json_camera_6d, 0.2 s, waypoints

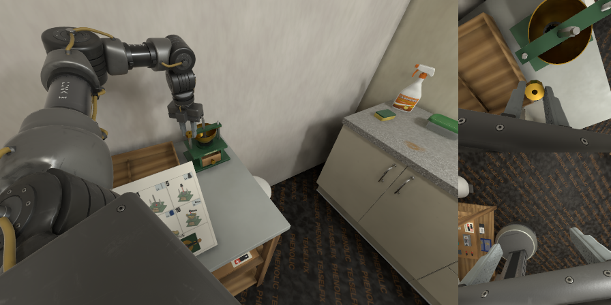R 584 241 260, 0 72 69, 74 47 -48, 110. L -149 -73 779, 0 73 69, 97 18 -18, 29. Base. Head 42 44. Camera 1519, 0 -72 -70
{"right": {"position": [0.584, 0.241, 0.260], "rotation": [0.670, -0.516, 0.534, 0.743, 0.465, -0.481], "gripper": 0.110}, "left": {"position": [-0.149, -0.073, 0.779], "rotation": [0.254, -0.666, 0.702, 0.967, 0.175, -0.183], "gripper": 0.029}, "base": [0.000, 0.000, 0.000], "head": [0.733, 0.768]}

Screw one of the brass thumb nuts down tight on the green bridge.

{"right": {"position": [0.584, 0.241, 0.260], "rotation": [0.670, -0.516, 0.534, 0.743, 0.466, -0.481], "gripper": 0.110}, "left": {"position": [-0.159, -0.102, 0.796], "rotation": [0.073, -0.693, 0.717, 0.997, 0.051, -0.053], "gripper": 0.000}, "base": [0.000, 0.000, 0.000], "head": [0.733, 0.768]}
